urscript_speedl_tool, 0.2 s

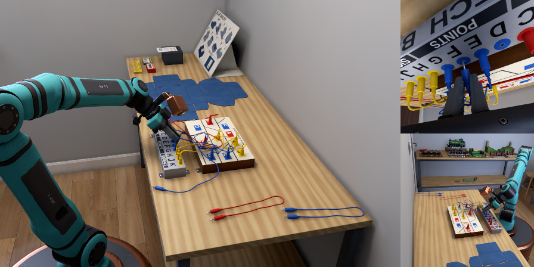R -82 727 1206, 64 76 -5, 8 0 100, 10. Camera 1604, 0 51 86, 100 -1 0

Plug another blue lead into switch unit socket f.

speedl(in_tool([0.011, -0.001, 0.007, 0.00, 0.00, 0.00]), a=5)
rq_move(255)
